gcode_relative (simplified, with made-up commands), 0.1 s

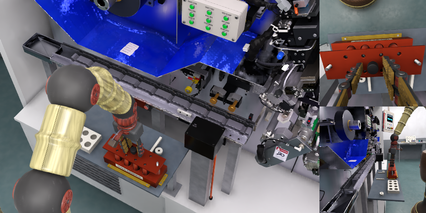R 474 264 116, 9 3 -100, -27 96 0, 44. Base. Camera -29 -457 1428, 42 47 -78, 73 -68 -2

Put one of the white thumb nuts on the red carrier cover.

G91 G1 X3.7 Y-0.9 Z10.6 A-0.1 B0.1 C-8.0 S44.4
